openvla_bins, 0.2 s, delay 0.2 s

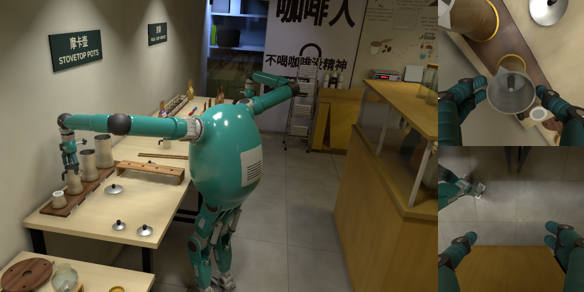R 193 -242 2206, -4 92 38, 11 -38 92, 100, tips 0 -60 145, 12 58 146, -12 58 147. L -694 105 1561, -6 92 39, 69 31 -65, 70, tips 0 45 145, 12 -43 146, -12 -43 147. Base. Camera 1734, 5 -92 -39

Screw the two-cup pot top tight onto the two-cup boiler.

128 128 128 128 128 128 204 128 128 128 128 128 128 128 128 128 128 128 128 128 129 128 121 128 128 128 128 128 128 128 128 128 128 128 128
